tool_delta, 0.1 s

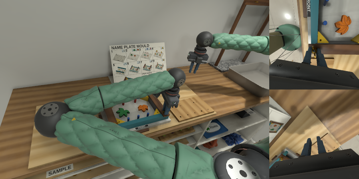R 422 466 858, 0 100 0, 99 0 -13, 19. L 216 558 569, 0 100 0, -16 0 99, 17. Camera 647, 6 60 80, 100 -9 0

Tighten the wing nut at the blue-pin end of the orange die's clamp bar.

R500500500 L500501499499500545483
